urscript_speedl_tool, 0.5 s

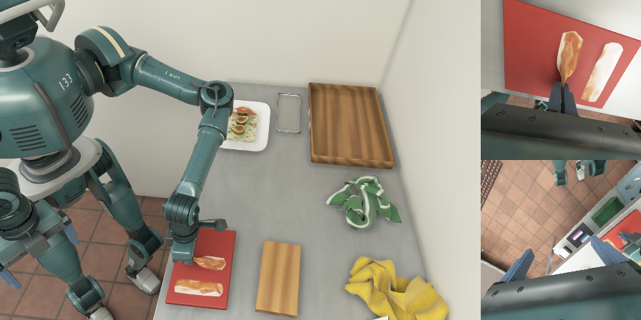R -357 659 349, 0 100 0, 65 0 76, 110. L -108 869 471, 0 100 -1, -7 -1 -100, 4. Base. Camera 902, 2 73 69, 100 -3 0

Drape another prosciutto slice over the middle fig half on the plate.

speedl(in_tool([0.000, 0.000, 0.000, 0.00, 0.00, 0.00]), a=5) # right
rq_move(0) # right
speedl(in_tool([0.033, -0.046, -0.162, 0.00, 0.00, 0.00]), a=5) # left
rq_move(250) # left
set_base([0.000, 0.000, 0.000])
